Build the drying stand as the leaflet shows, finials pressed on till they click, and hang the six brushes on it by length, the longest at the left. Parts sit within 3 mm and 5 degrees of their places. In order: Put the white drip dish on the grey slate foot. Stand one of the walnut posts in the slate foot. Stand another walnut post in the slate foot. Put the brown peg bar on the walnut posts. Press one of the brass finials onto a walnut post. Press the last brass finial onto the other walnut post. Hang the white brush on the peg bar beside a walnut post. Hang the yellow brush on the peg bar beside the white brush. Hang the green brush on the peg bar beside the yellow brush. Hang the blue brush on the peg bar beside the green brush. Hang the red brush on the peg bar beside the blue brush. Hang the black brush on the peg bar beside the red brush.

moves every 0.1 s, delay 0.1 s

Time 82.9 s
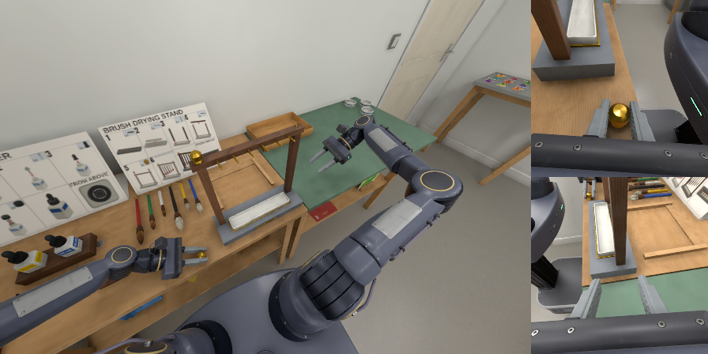C549 R550629376425560471461495592050e604590315 L449661301579555525530500405026e364589230

hold
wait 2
L500487499
L500473499
L502458499500498500500
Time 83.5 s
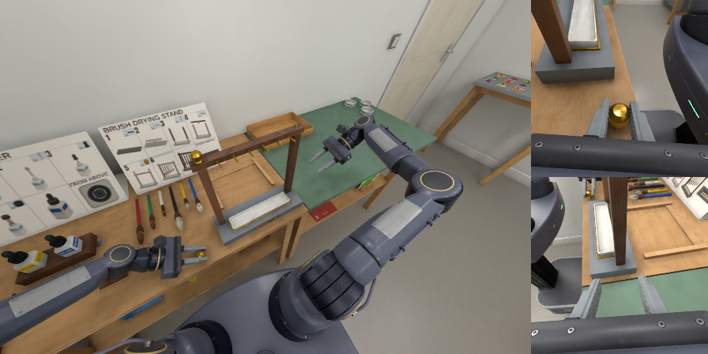C549 R550629376425560471461495592050e604590315 L449657301579555525530500405025e365587230

L504449500499496500500
L507444500499495500500
L511443500499495500500
L514443501499493500500
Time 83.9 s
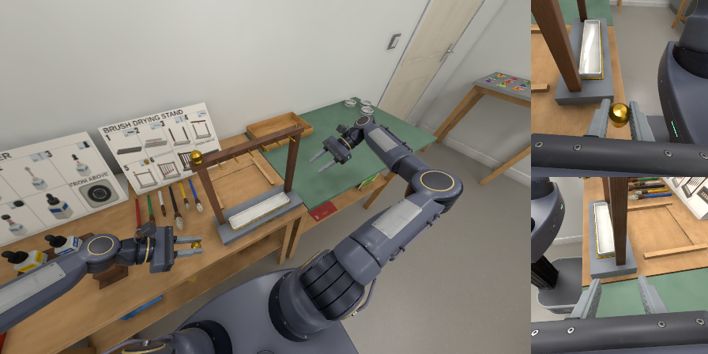C549 R550629376425560471460495592050e604590315 L451636301577557529536499407025e373572222

L517445503498492500500e532466481
L521447504498492500500
L523447505498492500500
L527448506498492500500e531477489
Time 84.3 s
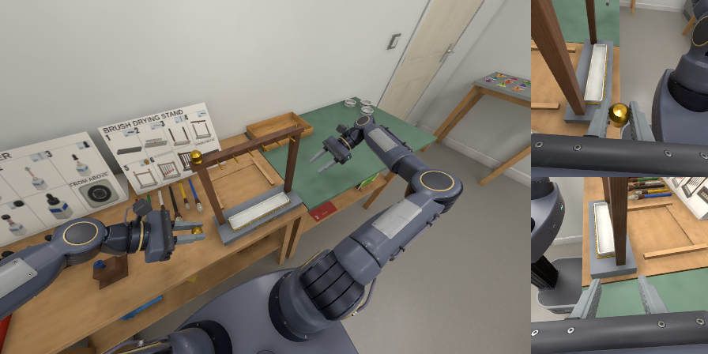C549 R550629376425560471460495592050e604590315 L459613303572559535546497411025e387556214

L529450507498492500500e524483495
L531452509498492500500e522484501
L533454512498493500500
L535457515499495499500
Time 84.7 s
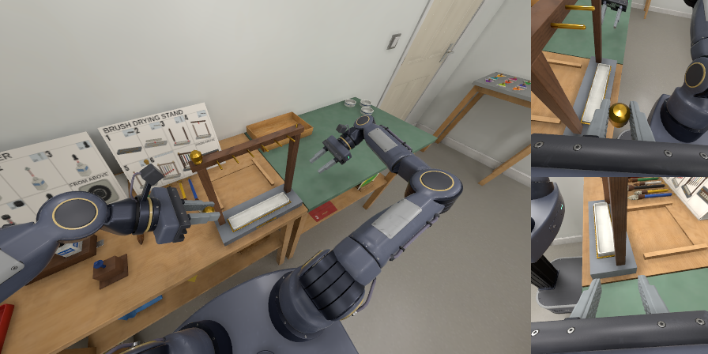C549 R550629376425560471461495592050e604590316 L471593307567562541556495417025e399547211

L537458517500496499500
L537461521
L538464525
L537470529502501499500
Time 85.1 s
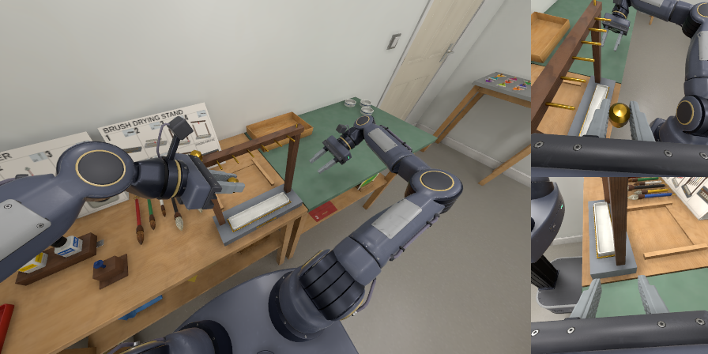C549 R550629376425560471461495592050e604590316 L487577316565562544560494420025e414538217

L536473533504503499500
L534478538504505498500
L532483541504506498500
L529489546504506498500
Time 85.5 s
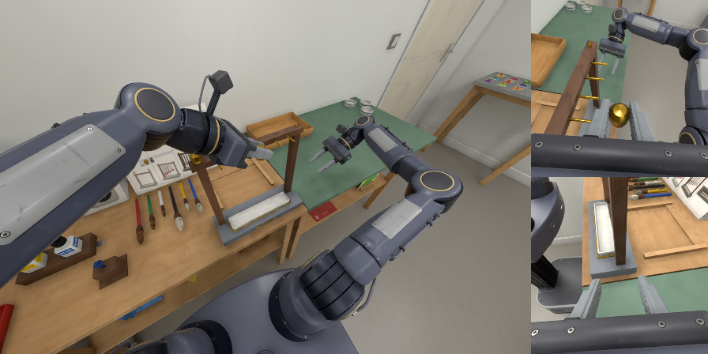C549 R550629376425560471461495592050e604590315 L502566331568560542555496417025e437531228

L525495548504506498500
L521501549504504498500e533511550
L518505549504503498500
L512506538
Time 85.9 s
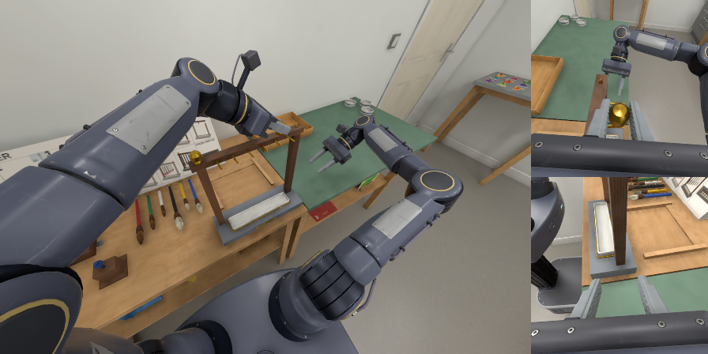C549 R550629376425560471461495592050e603589315 L513565352572556540549499413025e454533249

L506505527
L502502513
hold
hold
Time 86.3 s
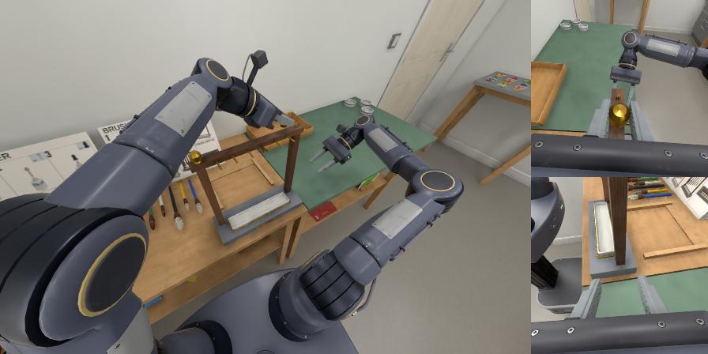C549 R550629376425560471461495592050e603589315 L516568362573555540548500412025e459538261

hold
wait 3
L499498497
hold
hold
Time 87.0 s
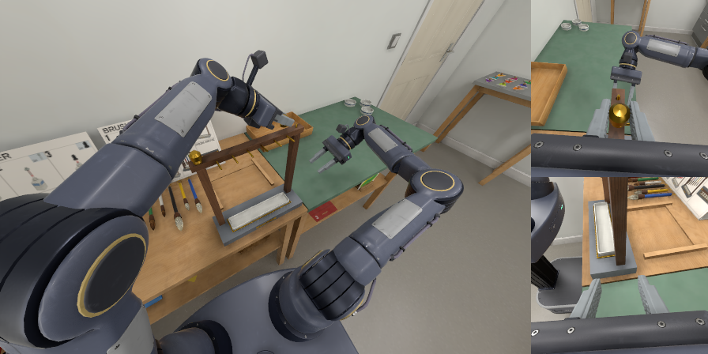C549 R550629376425560471461495592050e603589315 L516567362573555540548500412025e459538261

hold
L505501502
L512502506
L518502510500499500500
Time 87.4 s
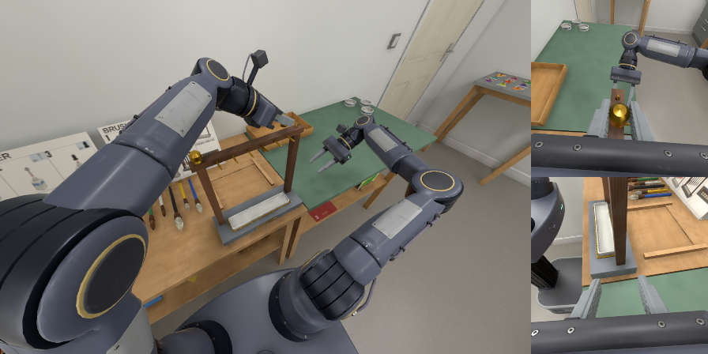C549 R550629376425560471461495592050e604589315 L517567362573555540548500412025e459538261

L520502511
L517501509
L512501506501500500500
L506501502
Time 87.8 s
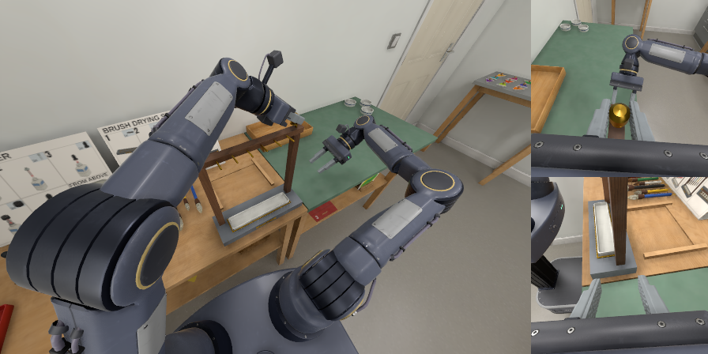C549 R550629376425560471461495592050e603589315 L525569367573556541549500413025e464542266

L502502499
L500503498
L500503498
L500503498
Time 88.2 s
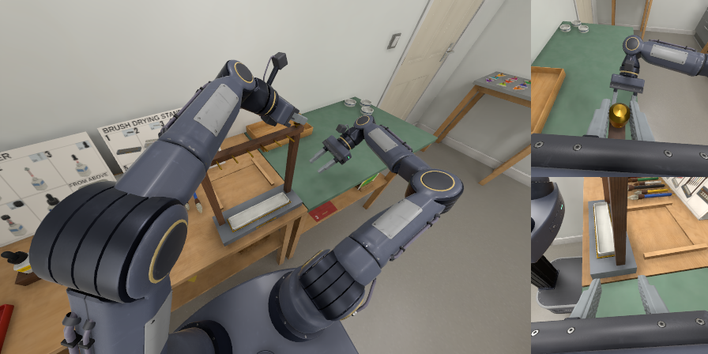C549 R550629376425560471461495592050e603589315 L527570368573555541549501413025e465543267

L499504498
hold
hold
hold
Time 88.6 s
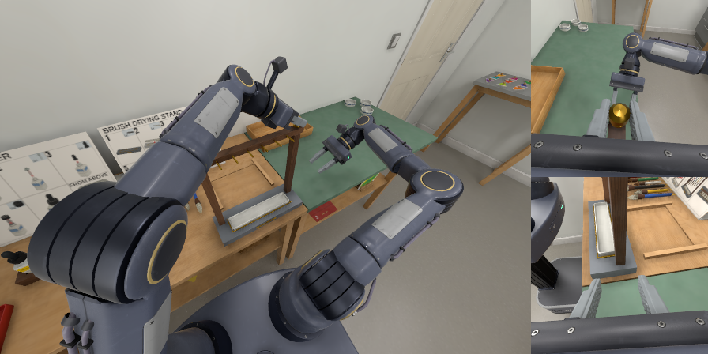C549 R550629376425560471461495592050e603589315 L527572368573555541549501413025e465543267

L500502499
L500505499
L499506498
L498507498
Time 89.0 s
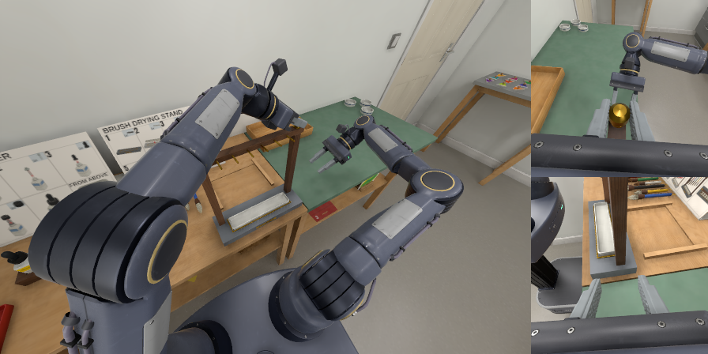C549 R550629376425560471461495592050e603589315 L527573368573555541549501413025e465543267

L499509499499500501500
L500511499
hold
L499511499
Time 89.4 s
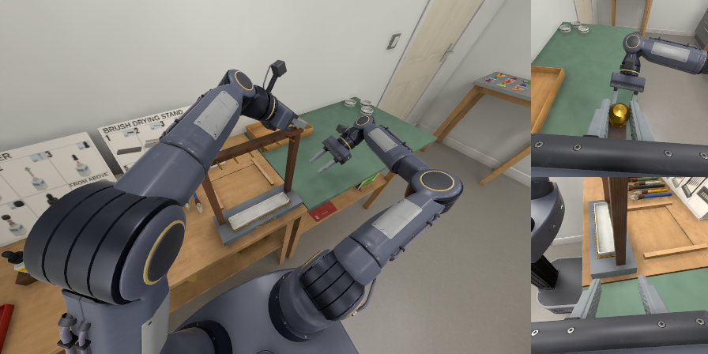C549 R550629376425560471461495592050e603590315 L527573368573554542549501413025e465542267

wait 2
L500507499
L500503499
L500499499
L499497498
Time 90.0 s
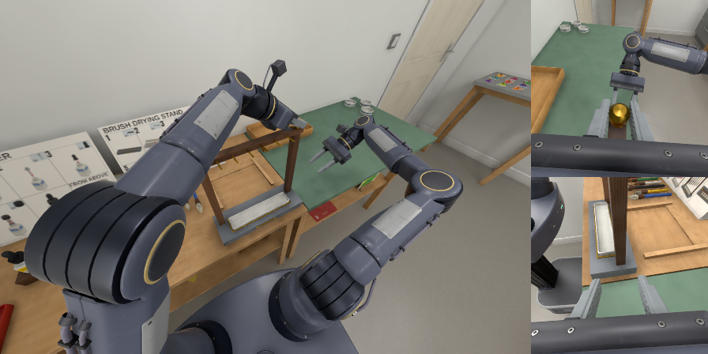C549 R550629376425560471461495592050e603590315 L527573368573554541549501413025e465542268

L499496498
hold
L499497498
hold
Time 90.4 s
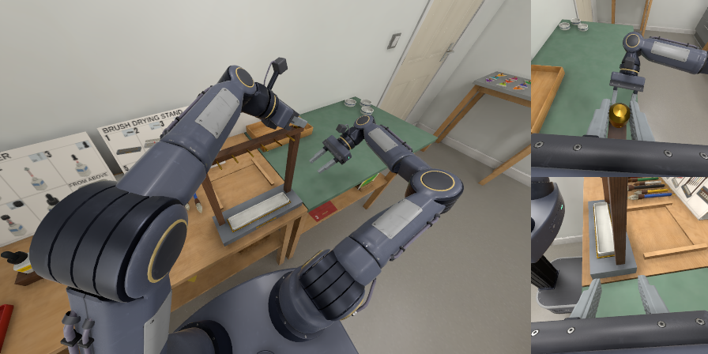C549 R550629376425560471461495592050e603589315 L527572368572556541549500413025e465543268

hold
L499500498
L499501498500500500527
hold
hold
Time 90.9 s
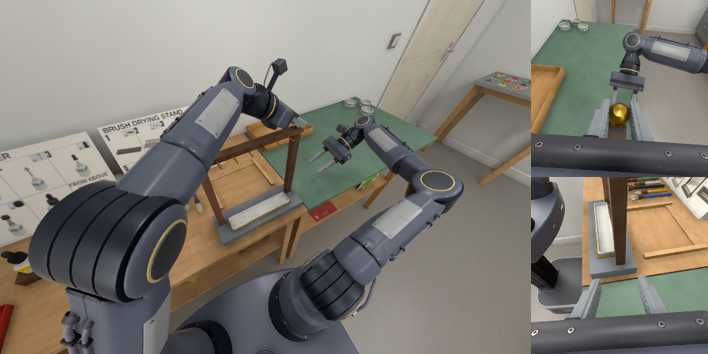C549 R550629376425560471461495592050e603589315 L527573368573556541549500413025e465543268

hold
hold
hold
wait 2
L492494494
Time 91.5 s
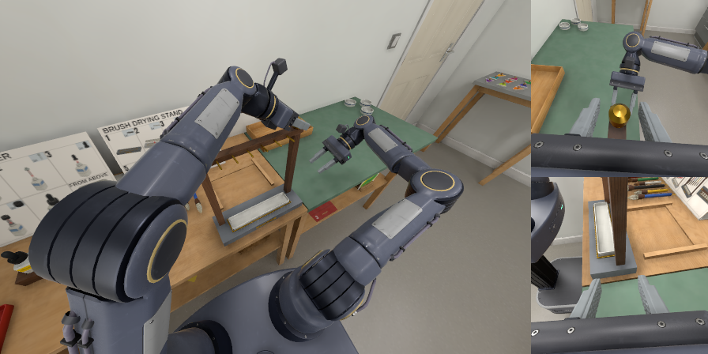C549 R550629376425560471461495592050e603589315 L527573368572556541549500413052e465543268

L485488490
L479483486e492492487
L478483484499499500500
L481484483498498499500
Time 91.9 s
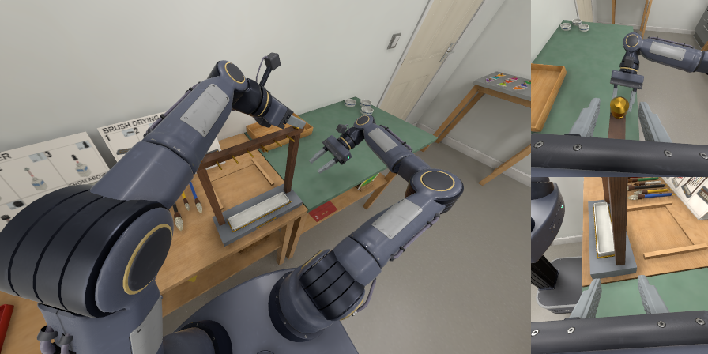C549 R550629376425560471461495592050e603589315 L521569365572556541549500413052e462540264

L484487482497497498500
L487492481497497498500
L488497481497497498500
L489501484496498499500
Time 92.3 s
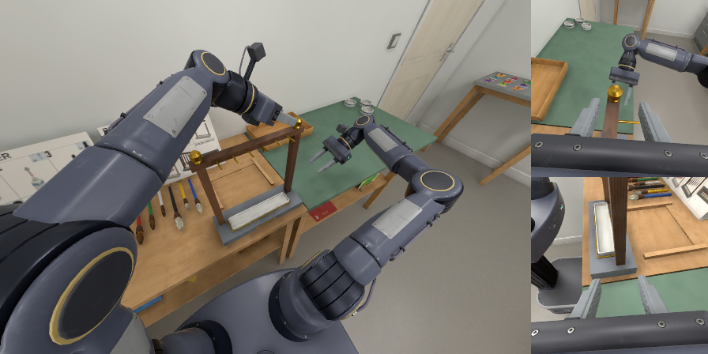C549 R550629376425560471460495592050e603589315 L515563358572555541552496415052e458536256

L491501487496498500500
L495500492
L498500496
hold
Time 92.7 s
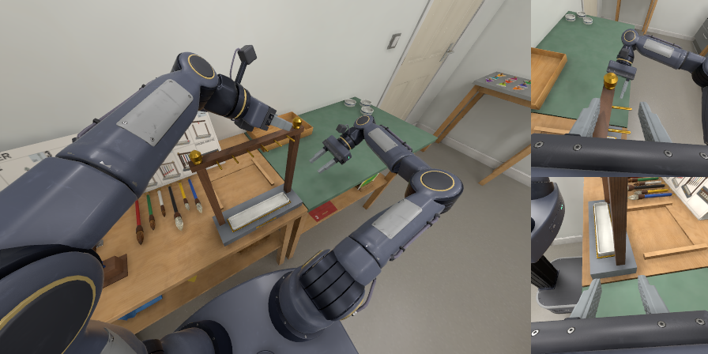C549 R550629376425560471460495592050e603589315 L511564353571557541555492417052e455534252

hold
B499500499
B492502495
B479505489
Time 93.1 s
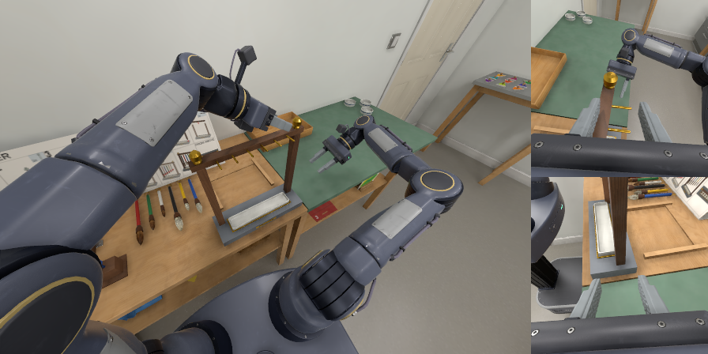C549 R550629376425560471461495592050e603589315 L511564353571557541555491417052e455534252

B465509481
B453512474
B445515470
B442516468
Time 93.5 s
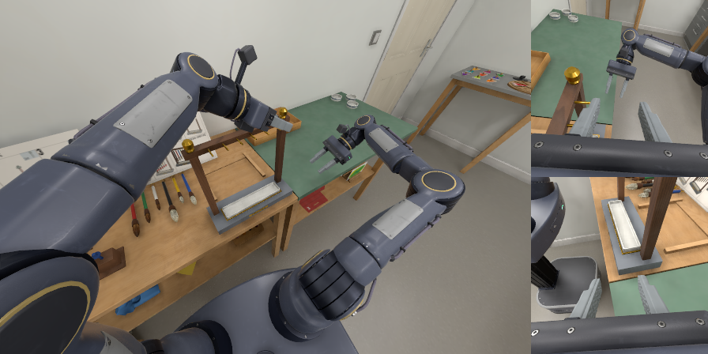C549 R550629375425560471460495592050e602589318 L511564352572557541554491417052e454534253

B447514470
B453512473
B463509479
B478506488
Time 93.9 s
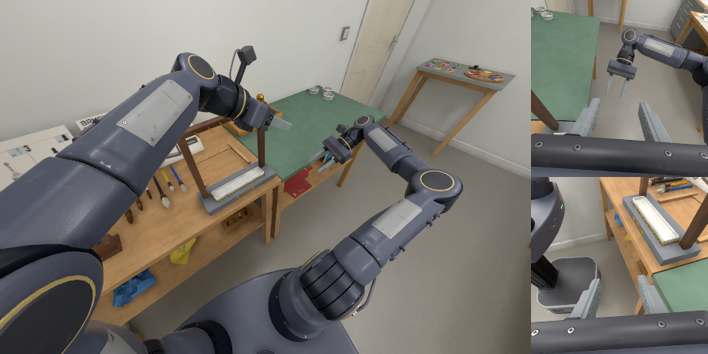C549 R550629376425560471461495592050e602590319 L511564354571557541555492417052e454534254

hold
hold
hold
hold
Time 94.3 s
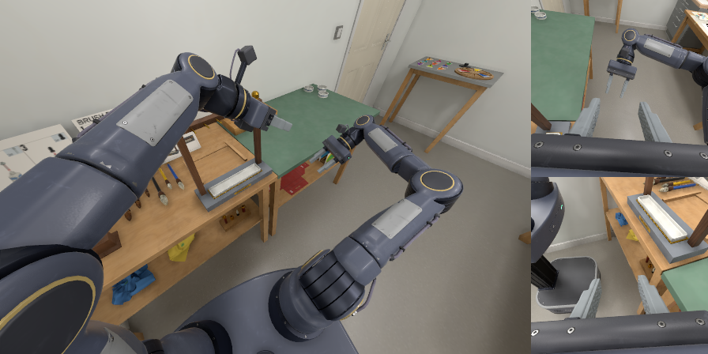C549 R550629376425560471461495592050e604590315 L511564353571557541555492417052e455534252

hold
hold
hold
hold
R500502499 L499502498
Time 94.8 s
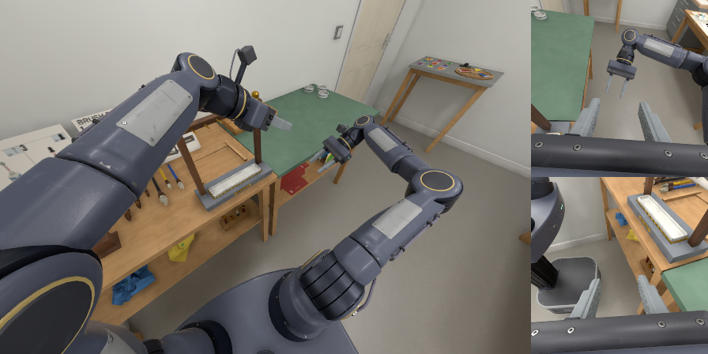C549 R550629376425560471461495592050e603589315 L511564353571557541555492417052e455534252

R500508498e500510501 L499508498e501509501
R499515498e500518500 L500515498e501518501
R499522499e500523500 L500522499e501523501
R499525499e500524501 L500526499e500522501
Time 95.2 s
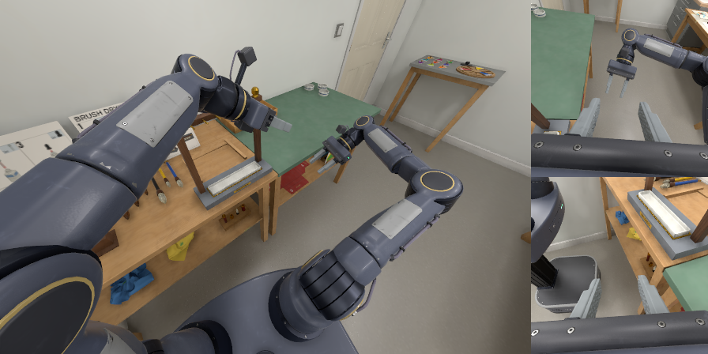C549 R550630376425560471461495592050e604589315 L511564353571557541555492417052e455533252

R500525499e500524501 L499525498e500522501
R500522498e500523500 L499522498e500522500
R499520498e500522500 L499520498e501522501
R499521499e500522501 L499521498e501522501
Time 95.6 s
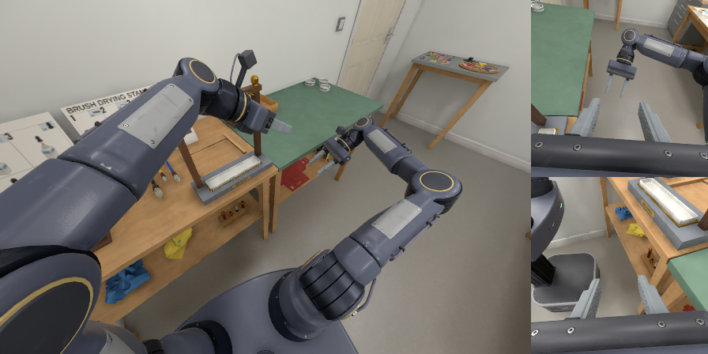C549 R550631376425560471461495592050e604589315 L511566353571557541555492417052e455533252

R500519499e500522501 L500520498e501522501
R500519499e500522500 L500520499e501522501
R500520499e500522500 L499520499e501521501
R499519499e500521501 L499519498e500521501
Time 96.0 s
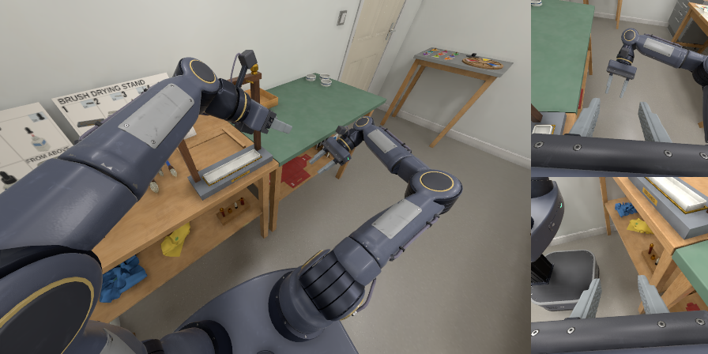C549 R550631376425560471461495592050e604589315 L511566353571557541555492417052e455533252

R499515498e499519500 L499515498e501521501
R499508498e499513500 L499508498e501516501
hold
hold
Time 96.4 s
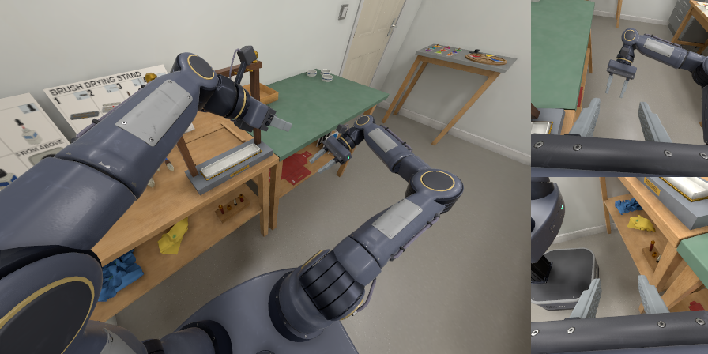C549 R550629376425560471461495592050e604590315 L511564353571557541555491417052e455534252

L500500499
hold
L500500499500500500481
L492501498500499500500
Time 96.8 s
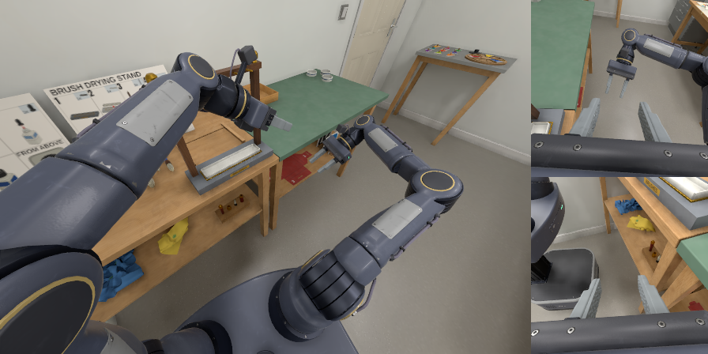C549 R550629376425560471461495592050e604589315 L511564353571557541555492417052e455534252

L482505497500497500500
L467508496499494500500
L456512495499492501500
L448514495498489501500
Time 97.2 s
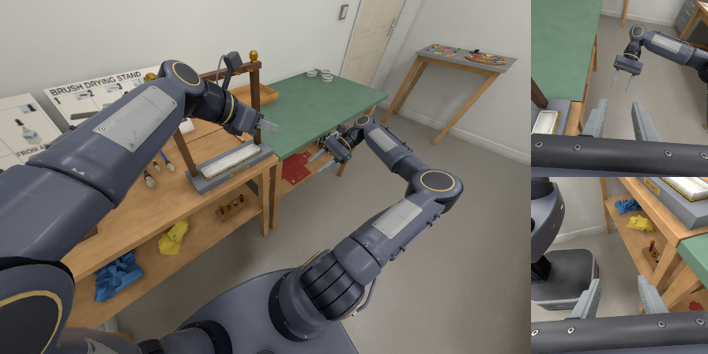C549 R550629376425560471461495592050e603589315 L502567353569557545559491420033e452533249

L444517495498488500500
L444517496497487500500
L444517497497486501500
L443516497497485501500e489499488
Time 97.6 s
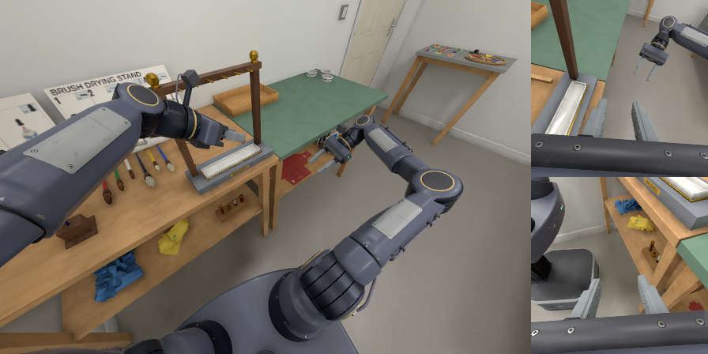C549 R550629376425560471461495592050e604590315 L482573351561559553571489430033e443532242

L445516497496485500500
L444517498496485500500
L442518498496484500500
L444517498497484501500
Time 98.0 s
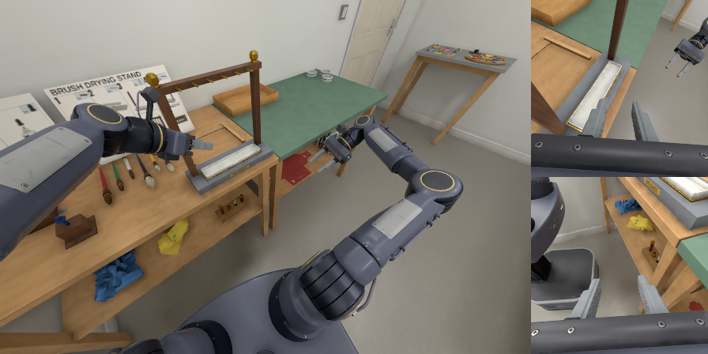C549 R550629376425560471461495592050e604590315 L455581351547562563586485450033e438531238

L443517498496483501500
L444517498496483501500
L444518499497482501500
L443518500497481501500e504501510
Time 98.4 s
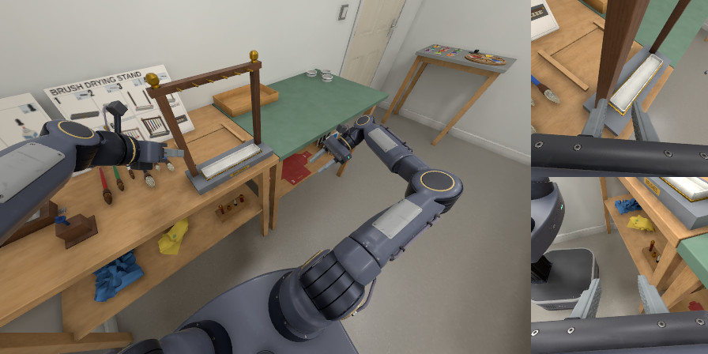C549 R550629376425560471461495592050e604590315 L431589351530566569595484474033e435532237

L442518500497481501500e507501516
L442518501498481502500
L442518503498481503500
L443519505498481503500
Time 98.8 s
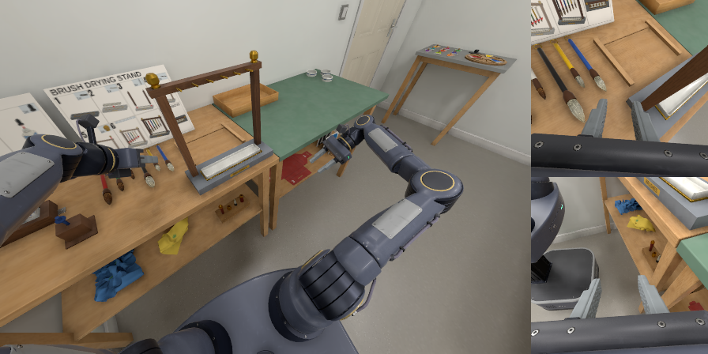C549 R550629376425560471461495592050e604590315 L410596352512569572599485498033e436532242

L445519507499481504500
L448519511500481504500
L450519516500481505500
L453520522500481506500
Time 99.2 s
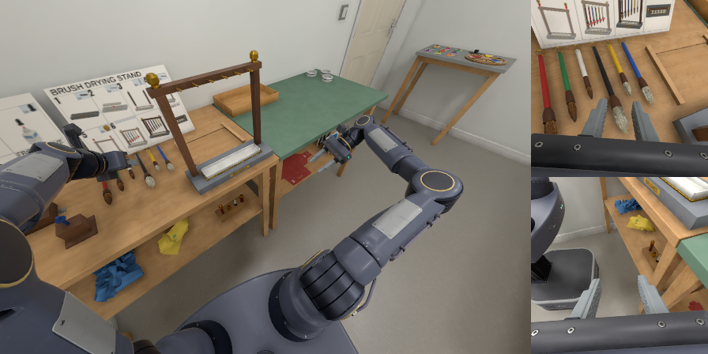C549 R550629376425560471461495592050e604590315 L384605356486570570595491529033e438535256

L459520528500482506500
L464521532500482505500
L469520533500483504500
L477516528500486503500
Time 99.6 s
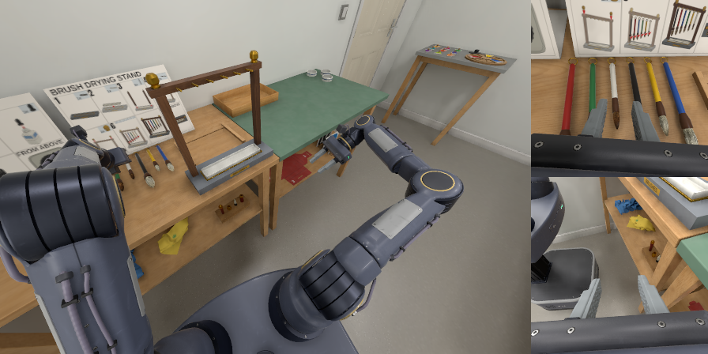C549 R550629376425560471461495592050e604590315 L367614368463569562585498553033e442546278

L486511521500491502500
L493506512501495501500
L497502504
hold
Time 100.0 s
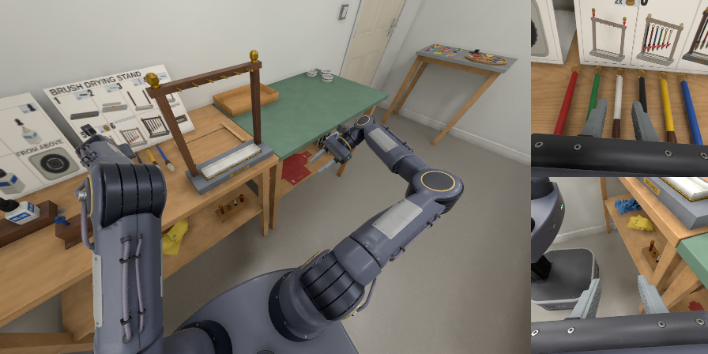C549 R550629376425560471461495592050e604589315 L362619376454568557578500563033e445558292

L500499499500500500500
hold
hold
L498504501
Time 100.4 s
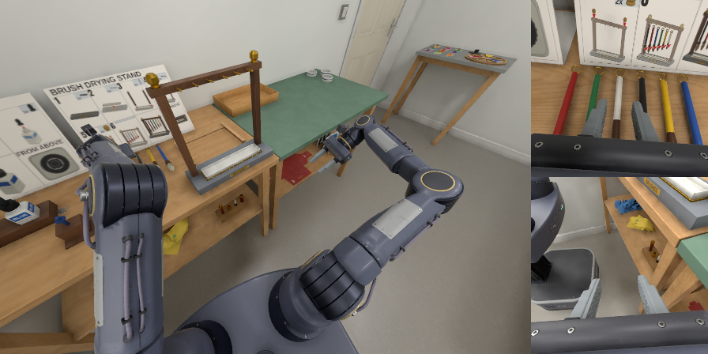C549 R550629376425560471461495592050e604589315 L361618376454568557578500563033e445558292

L495513503
L493520505
L493522506
L494519506
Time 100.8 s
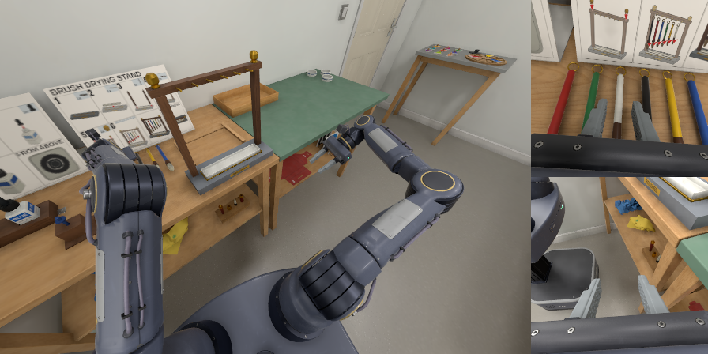C549 R550629376425560471461495592050e604589315 L360623378454568557578500563033e443561295

L495516504
L497511503
hold
hold
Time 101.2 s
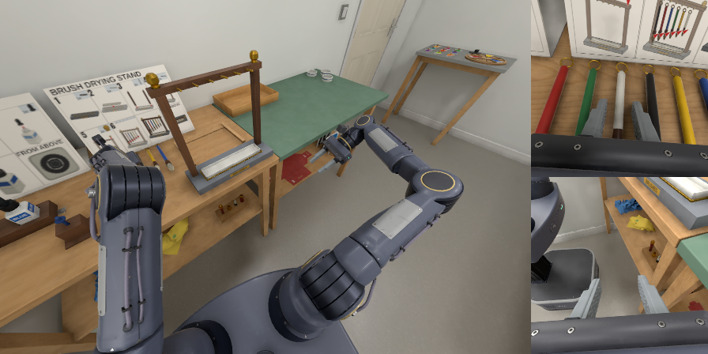C549 R550629376425560471461495592050e604589315 L358630380454568557578500563033e440565297

L500499498500499500467
hold
L500500499
hold
